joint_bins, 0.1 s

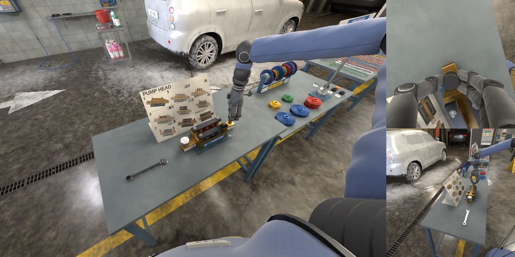R joints 112 55 -123 107 -72 7 -30, 721 -421 108, 0 0 -100, -98 18 0, 27, tips 0 -26 176, 15 23 178, -15 25 178. Torso joints 719. Base. Head -15 46. Camera 135 -29 695, 67 -17 -73, -26 -97 0

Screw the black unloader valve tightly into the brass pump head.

126 128 131 127 126 128 164 21 128 128 128 128 128 128 128 128 128 128 128 128 128 128 128
